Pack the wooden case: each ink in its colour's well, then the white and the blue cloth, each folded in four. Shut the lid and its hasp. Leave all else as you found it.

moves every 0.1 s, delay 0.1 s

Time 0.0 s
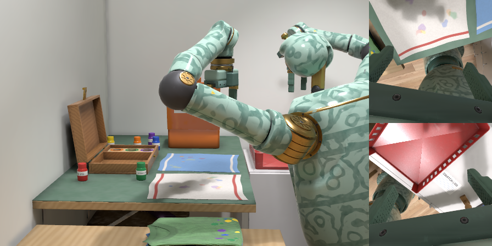C508 R613545743500600500558500581110e673508707 L528549600500600500558500581110e498525542

hold
R501497499 L501498499
R501493499e500489495 L501493499e504492497
R502487499e500480492 L502487499e507484494
R502481498501500501500e500473491 L502481498501500501500e509478493
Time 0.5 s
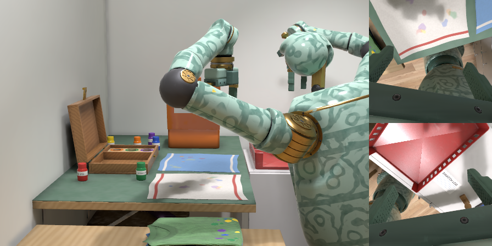C508 R613543743501600500558500582110e672506706 L528547600500600500558499581110e499524541

R502476498e499470490 L502477498e510474493
R501472499e496467490 L501473499e511472494
R501474500e496469492 L500474499e510473495
R500477500e498472494 L500477500e509475495
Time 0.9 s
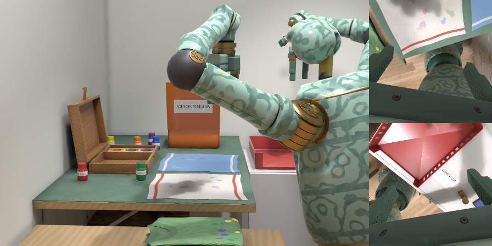C508 R614534742500600501558500582110e672494701 L529538599500600501558499581110e503514538

R500479500e498474495 L500479500e508476496
R500479500e498474495 L501479500e508476496
R500477500e498473494 L500478499e508476496
R501479499e498475495 L500479499e507477496
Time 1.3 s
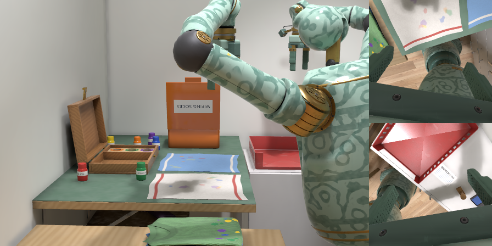C508 R613523743500600500558500581110e670482699 L529528599500600501558499581110e507503536

R501481499e499477496 L500481499e507478497
R500480500e498476496 L500480500e506478497
R499478500e497474496 L500479500e507476498
R500478500e496474495 L500478500e507475497
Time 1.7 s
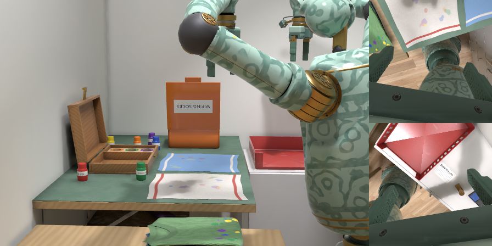C508 R613514743500600501558500582110e669471697 L529519599500600501558499581110e510493535

R500479500e496475495 L500478500e507476498
R500480500e497476496 L500480500e506478498
R500480500e496476496 L499480500e506478498
R500479500e495475495 L499479500e506477498
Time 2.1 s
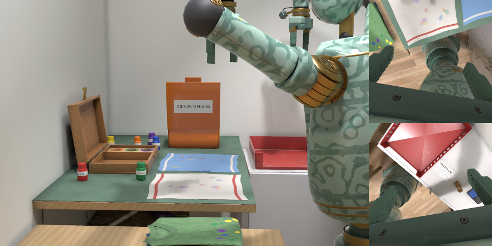C508 R613506743500600500558500582110e668461695 L529510599500600501558499581110e512483534

R499480500500500500500e494475495 L500480499e506477498
R499482500e495476496 L500483500499500500500e505478498
R499487501e496478497 L499487500e503481499
R500494501e496485497 L499493501e502489499
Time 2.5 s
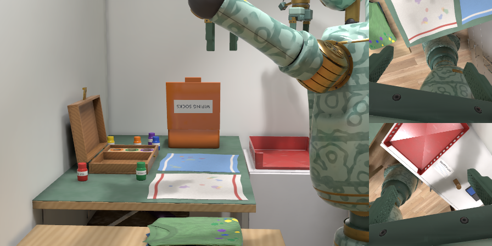C508 R613498743500600500558500582110e665450693 L529502600500600500558500581110e515474533

Re496493497
R500500500
R500499500500500500500
hold
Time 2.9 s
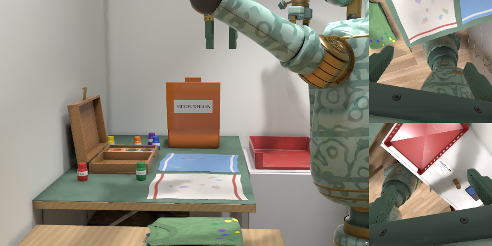C508 R613497743500600500558500582110e664446692 L528502600500600500558500581110e515471533

L501499499
R497505499498499502500 L504498500501499497500
R492515499494497506500e510515518 L509496501503497492500
R484532500489495513500e520534534 L519492503505494485500
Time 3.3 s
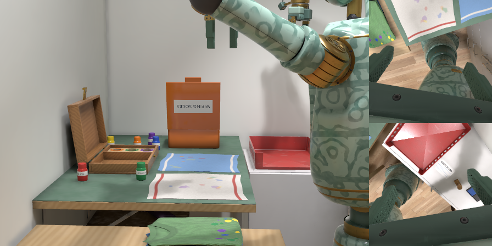C508 R612499743498600498557503582110e664447693 L529501600503600501557497582110e515471533

R474551499483492522500e524551544 L532487506508491476500
R467563497480492529500e525564544 L538481507509489468495
R463568494481494535500 L537472504509487463500
R462565492485498539500 L532464501508486462494
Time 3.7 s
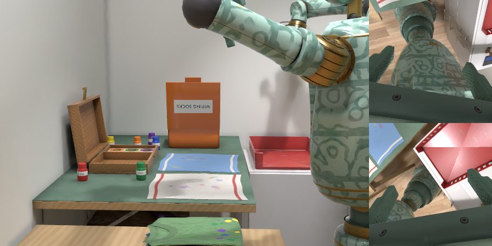C508 R600521742468591473541539582110e673466709 L542495602538591515539470587105e512479532

R463559490490503542500 L528457499507485461500e497521485
R467549490495509539500 L521452498505485461500
R470538490501514535500 L514448497504486461500
R472527489505517529500 L505446496503486460495
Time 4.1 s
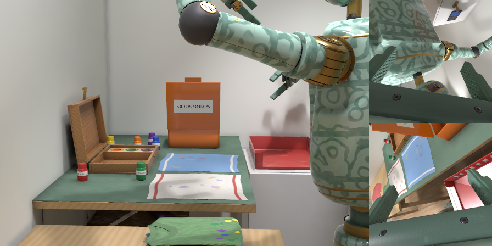C508 R585545738424556467515565575110e685498717 L553476601575557533498452588102e510488526

R475516488508517523500 L497444497502486460500e503513480
R479508487509516517500 L490447498501487463497e504510480
R485501488509514512500 L487458499501490470500e504508484
R489498490508512508500 L485465500501491474500
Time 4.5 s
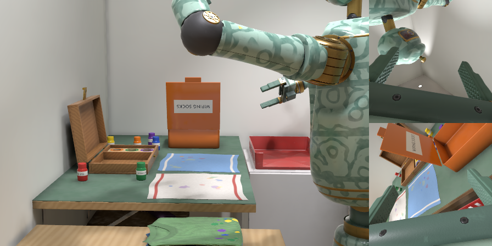C508 R575551733406532491513560579110e691511715 L551455600586512549458463583094e511494519

R489495489508512506500 L483466501500491475497
R487489484510513505500e499515498 L474461502500489470500
R486482478512514503500e496517500 L463457503500486464497
R489478476512515500500e493516502 L452458505500484461500
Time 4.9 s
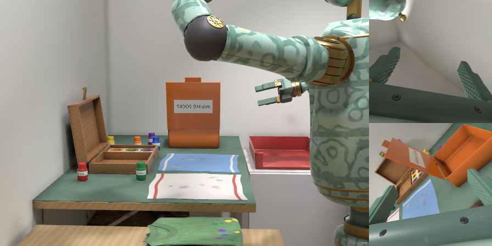C508 R571549728403523510521552583110e693517713 L544442601580485559439481577091e513496514

R494479479511514496500 L446464506500484461496
R499488493509515490500 L439472507500484461500
R504499504506516484500 L433479507500483461497
R507511506501514478500 L428488506500482461500
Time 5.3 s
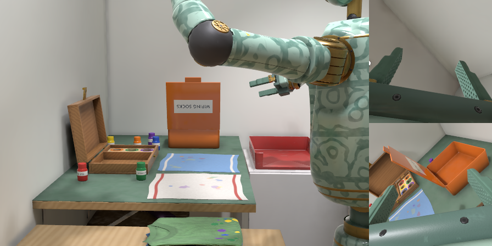C508 R567541721409525534541537583110e688525714 L522426603546450573425521562084e515499509

R510519501497510474500 L425496504500482461497
R513524489494504470500 L424504501501481462500
R516527477491498468500 L424513499501481462497
R521527467489493467500 L426522497502481462500
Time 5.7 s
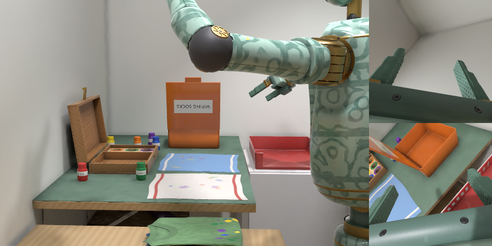C508 R571549719432560543563517576110e677532717 L487425605488439578438566542075e515502508

R526526464488491467500 L427530495503481462496e487526523
R528523470487493469500 L431536492504482463500e488523524
R528520479486496472500 L435542490505481462497e490516523
R522515489489499479500 L443548490506481462500
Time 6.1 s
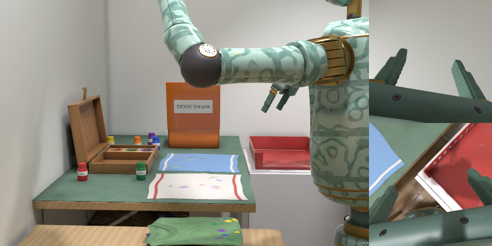C508 R582560705463590524558503581110e666531721 L458438603441456567472590534068e511510516

R515509496493501486500 L450553490507481462497
R507504500496501493500 L459556491509482463500
R502501500498501498500 L467560493510482463497
L475564497510482463500
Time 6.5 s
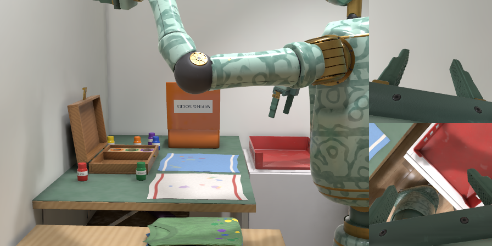C508 R587563703479597515558500581110e663529722 L438460600412491546513590542062e507515525

L483565500510482463500
L493566504511482464500
L501568509511482464495e496505533
L509570514511483463500
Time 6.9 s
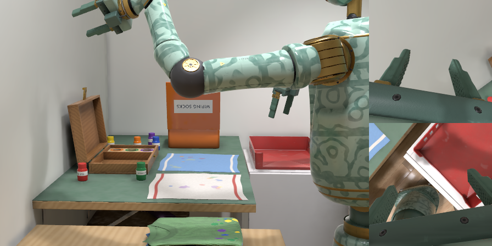C508 R587563703479597515559500581110e663529722 L431488601410535526543566562057e505518538

L516569517511483463500
L524570522511483463500
L531567525510484464496
L536562525508486465500e504509526
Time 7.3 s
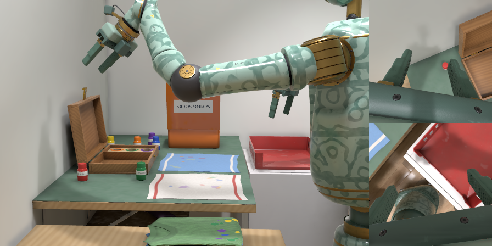C508 R587563703479597515559500581110e663529722 L439517609435574516552528581053e505522552

L535554523506488469500
L527538517504491478500
L517522510503494486500
L508510505
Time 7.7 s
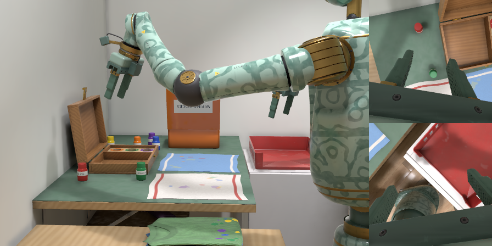C508 R587563703479597515559500581110e663529722 L451537618466593515545502589053e506526561

hold
hold
L501499499
hold
hold
